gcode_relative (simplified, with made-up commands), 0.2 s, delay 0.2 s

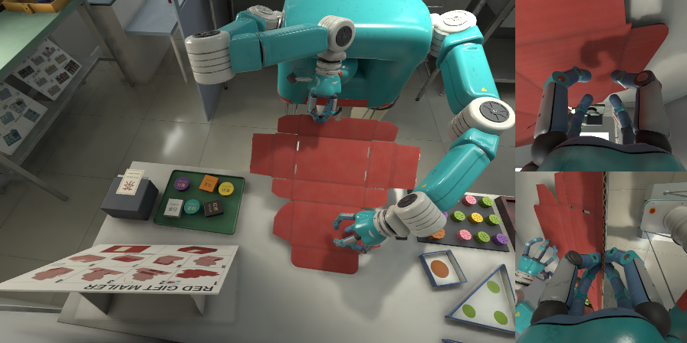R 304 -82 208, 35 -2 -94, -64 72 -26, 1, tips 0 -6 120, 8 0 121, 0 8 121, -8 0 121. L 592 3 65, -2 -47 -88, 72 60 -34, 39, tips 0 27 123, 27 0 123, 0 -26 123, -27 0 123. Base. Camera 815 -180 732, -52 -9 -85, -11 99 -4

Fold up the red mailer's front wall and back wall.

T1 G91 G1 X3.5 Y-0.4 Z-1.5 A0.0 B0.0 C0.0 S0.0
T2 G91 G1 X0.9 Y-0.1 Z-14.2 A0.0 B0.0 C0.0 S39.8
